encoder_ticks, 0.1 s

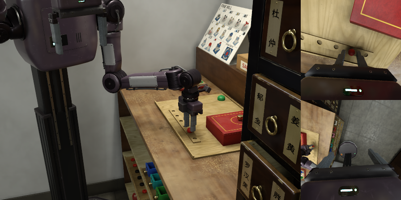R joints 148 9 -137 77 -77 62 140, 523 -126 1341, 0 0 -100, 0 -100 0, 110. L joints 1 -4 27 104 -18 -103 68, 417 359 901, 0 0 -100, 98 -20 0, 36. Torso joints 851. Base. Camera 1257 -474 1521, -73 56 -39, 61 79 -4
3735,2148,493,2928,1167,2754,3645,110,2056,2005,2356,3227,1847,877,2825,36,851,0,0,2048

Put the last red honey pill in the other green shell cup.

3735,2148,493,2927,1167,2754,3645,110,2052,2008,2353,3215,1849,893,2828,36,851,0,0,2048
